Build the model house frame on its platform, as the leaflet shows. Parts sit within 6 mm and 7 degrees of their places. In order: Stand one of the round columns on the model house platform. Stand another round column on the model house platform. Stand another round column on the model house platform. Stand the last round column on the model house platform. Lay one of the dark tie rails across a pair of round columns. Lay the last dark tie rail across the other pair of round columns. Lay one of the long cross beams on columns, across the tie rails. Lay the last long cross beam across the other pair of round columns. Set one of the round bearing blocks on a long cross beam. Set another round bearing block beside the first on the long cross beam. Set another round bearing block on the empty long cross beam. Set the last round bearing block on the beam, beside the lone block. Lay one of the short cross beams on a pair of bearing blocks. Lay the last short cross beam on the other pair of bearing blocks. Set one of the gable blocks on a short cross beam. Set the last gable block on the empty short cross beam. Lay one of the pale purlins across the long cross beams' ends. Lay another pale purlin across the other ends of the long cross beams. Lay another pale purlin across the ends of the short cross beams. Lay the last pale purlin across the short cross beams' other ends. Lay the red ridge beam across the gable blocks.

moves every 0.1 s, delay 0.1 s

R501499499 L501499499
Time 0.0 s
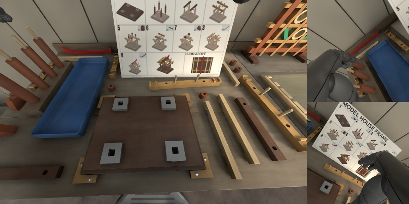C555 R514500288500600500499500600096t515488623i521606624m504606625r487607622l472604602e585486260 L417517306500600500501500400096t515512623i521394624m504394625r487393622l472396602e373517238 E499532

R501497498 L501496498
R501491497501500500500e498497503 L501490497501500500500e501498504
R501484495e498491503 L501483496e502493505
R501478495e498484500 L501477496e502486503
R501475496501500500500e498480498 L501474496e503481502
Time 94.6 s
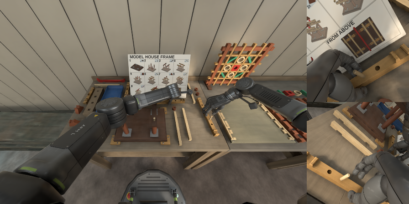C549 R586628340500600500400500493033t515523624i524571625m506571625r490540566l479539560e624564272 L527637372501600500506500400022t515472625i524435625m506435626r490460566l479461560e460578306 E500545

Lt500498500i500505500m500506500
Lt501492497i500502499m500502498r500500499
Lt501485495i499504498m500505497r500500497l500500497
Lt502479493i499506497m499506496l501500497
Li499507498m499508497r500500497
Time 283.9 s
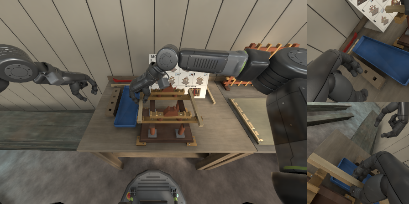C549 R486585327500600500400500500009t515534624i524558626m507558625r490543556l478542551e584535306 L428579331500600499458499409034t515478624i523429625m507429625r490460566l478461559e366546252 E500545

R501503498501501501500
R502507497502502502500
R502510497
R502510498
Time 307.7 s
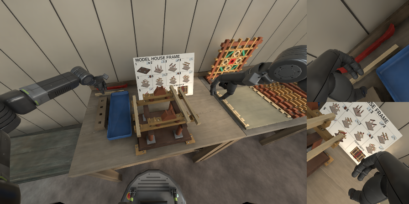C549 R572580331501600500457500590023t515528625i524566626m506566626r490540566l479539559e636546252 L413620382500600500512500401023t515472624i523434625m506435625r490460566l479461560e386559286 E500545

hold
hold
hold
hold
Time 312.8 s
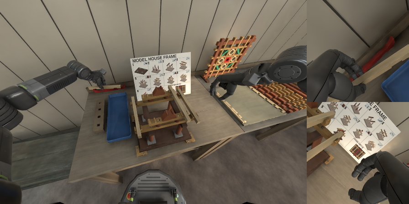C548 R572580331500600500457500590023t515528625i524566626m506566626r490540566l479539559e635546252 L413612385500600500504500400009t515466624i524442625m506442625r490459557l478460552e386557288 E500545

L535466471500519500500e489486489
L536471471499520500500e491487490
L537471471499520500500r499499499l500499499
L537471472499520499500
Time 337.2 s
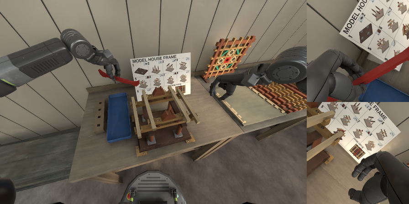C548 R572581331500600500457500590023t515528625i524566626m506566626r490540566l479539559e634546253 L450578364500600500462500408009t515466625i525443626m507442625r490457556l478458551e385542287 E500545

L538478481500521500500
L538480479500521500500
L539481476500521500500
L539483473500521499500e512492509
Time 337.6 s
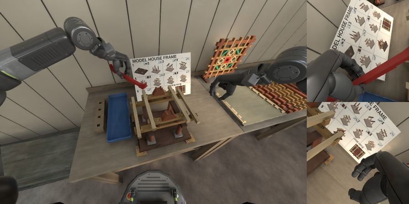C548 R572580331500600500457500590023t515528625i524566626m506566626r490540566l479539559e634546252 L465570357500600500437500422009t515466625i525443626m507442625r490457556l478458551e389539290 E500545

L539486470499521499500
L542489468499521500500
L544493468500520500500
L548495467500520500500
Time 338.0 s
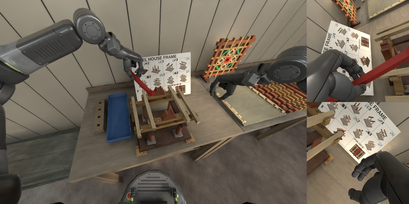C548 R572580331500600500457500590023t515528625i524566626m506566626r490540566l479539559e634546252 L482565345499600500418499443009t515466625i525443626m507442625r490457556l478458551e395537294 E500545

L550496467500520499500
L548497468500518499500e529494516
L545499470500515499500
L535503476500511500500
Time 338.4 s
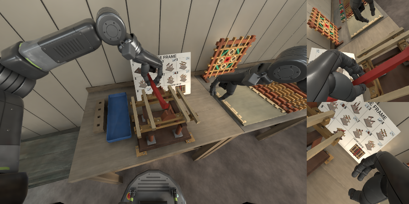C549 R572580331500600500457500590023t515528625i524566626m506566626r490540566l479539559e634546252 L501564333500600500406500466009t515466625i525443626m507442625r490457556l478458551e405535301 E500545

L522508485500508500500
L508509493
L501505497
hold
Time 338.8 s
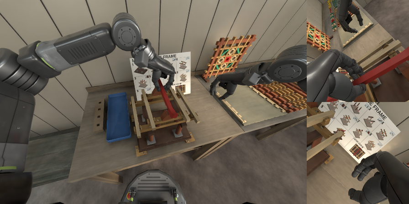C549 R572580331500600500457500590023t515528625i524566626m506566626r490540566l479539559e634546252 L509567328500600500403500475009t515466625i525443626m507442625r490457556l478458551e411535304 E500545

hold
hold
L499503500499499497500
L498508500498498494500
L497511500
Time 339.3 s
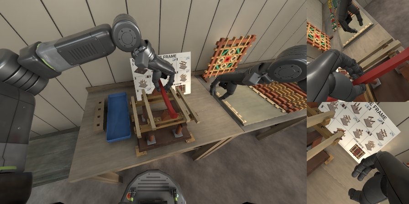C549 R572580331500600500457500590023t515528625i524566626m506566626r490540566l479539559e634546252 L509567328501600500403501475009t515466625i525443626m507442625r490457556l478458551e411536304 E500545

L498511499
L499510499
L500509499
L499506499
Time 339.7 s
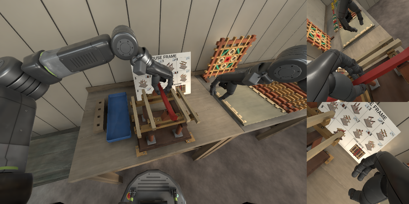C549 R572580331500600500457500590023t515528625i524566626m506566626r490540566l479539559e634546252 L509572328505600498404504473009t515466625i525443626m507442625r490457556l478458551e409540304 E500545

L499504499
L498502499
hold
hold
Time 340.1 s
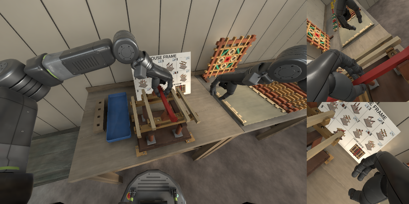C549 R572580331500600500457500590023t515528625i524566626m506566626r490540566l479539559e634546252 L509574328505600498404504473009t515466625i525442626m507442625r490457556l478458551e409542304 E500545

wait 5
Lt501492498i499505498m499504498
Lt500499500i500501500m500501500
L498499499t500501500i500499500m500499500
Lt500501500i500498500m500498500
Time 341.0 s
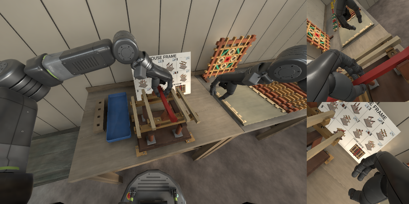C549 R572580331500600500457500590023t515528625i524566626m506566626r490540566l479539559e634546252 L509574328505600498404504473010t515467625i525442626m506442626r490457556l478458551e409542304 E500545

Lt500502500i500498500m500498500
Lt500503500i500497500m500497500
Lt500505500i499493500m500494500r500502504l501502502
Lt500503499i499495499r500501503l500501503
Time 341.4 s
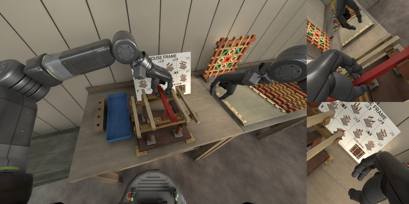C549 R572580331500600500457500590023t515528625i524566626m506566626r490540566l479539559e634546252 L509574328505600498404504473016t515469625i525439626m507439626r490457556l478458551e408542304 E500545

Lr500502507l501502505
Ll500501504
L499493498m500500499r500500504
L499483498r500500502l500500502
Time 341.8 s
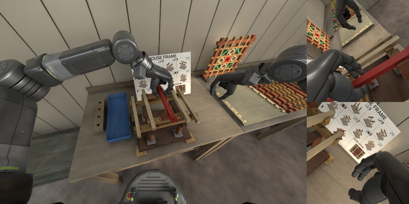C549 R572580331500600500457500590023t515528625i524566626m506566626r490540566l479539559e634546252 L509574328505600498404504473023t515472624i524434625m507434626r490459562l478460556e408542304 E500545

L492476499500498500500r500500502
L480478500500495500500l501500502e487486491
L464483501500491500500r500500502
L450487501500487501500
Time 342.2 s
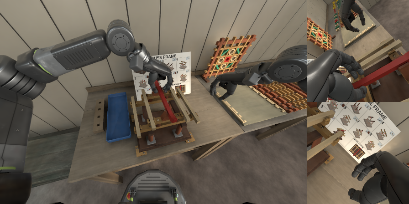C549 R572580331500600500457500590023t515528625i524566626m506566626r490540566l479539559e634546252 L506568328505600498405504470023t515472624i524434625m507434625r490459565l478460558e406538302 E500545

L441493500500484501500
L439500500500482501500
L440508500500481501500e458504463
L442514500499480502500
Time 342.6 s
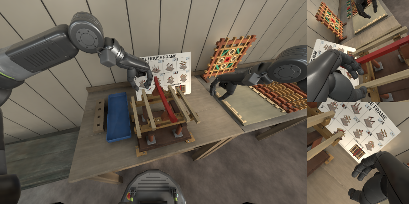C549 R572580331500600500457500590023t515528625i524566626m506566626r490540566l479539559e634546252 L485565329504600500412504452023t515472624i524434625m507434625r490459566l479460559e391538291 E500545

L443517500500480502500
L444518501499479502500
L443517501500480501500
L442515501500480501500
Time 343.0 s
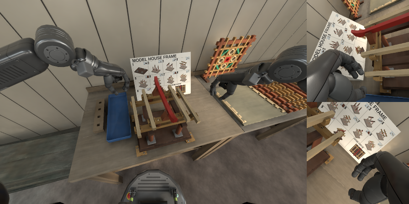C548 R572580331500600500457500590023t515528625i524566626m506566626r490540566l479539559e634546252 L463571329503600500429502430023t515472624i524434625m507434625r490459566l479460559e377541276 E500545

L441514501500481502500
L442514501499483502500
L449512501500487501500
L458509501500490501500
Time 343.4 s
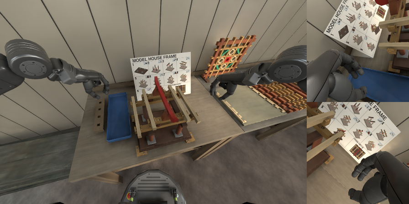C548 R572580331500600500457500590023t515528625i524566626m506566626r490540566l479539559e635546253 L440577330501600500449501414023t515472624i524434625m507434625r490459566l479460559e368546260 E500545

L472505501500494501500
L487502501
hold
hold
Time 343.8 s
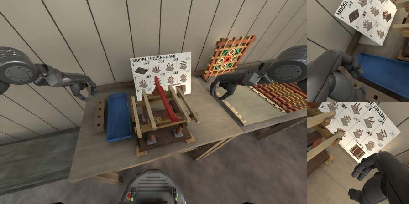C548 R572580331500600500457500590023t515528625i524566626m506566626r490540566l479539559e635546253 L428580330500600500458500409023t515472624i524434625m507434625r490459566l479460559e365548252 E500545

hold
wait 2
L501499500
hold
hold
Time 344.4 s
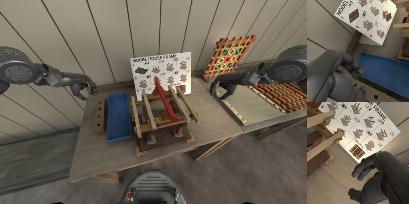C548 R572580331500600500457500590023t515528625i524566626m506566626r490540566l479539559e635546253 L428580330500600500457500410023t515472624i524434625m507434625r490459566l479460559e365548252 E500545

hold
hold
hold
hold
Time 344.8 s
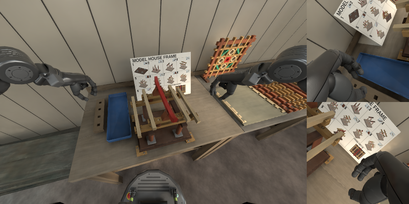C548 R572580331500600500457500590023t515528625i524566626m506566626r490540566l479539559e635546253 L428580330500600500457500410023t515472624i524434625m507434625r490459566l479460559e365548252 E500545

hold
hold
hold
hold
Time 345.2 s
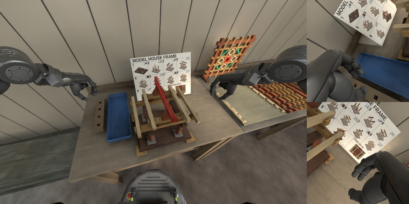C548 R572580331500600500457500590023t515528625i524566626m506566626r490540566l479539559e635546253 L428580330500600500457500410023t515472624i524434625m507434625r490459566l479460559e365548252 E500545

done
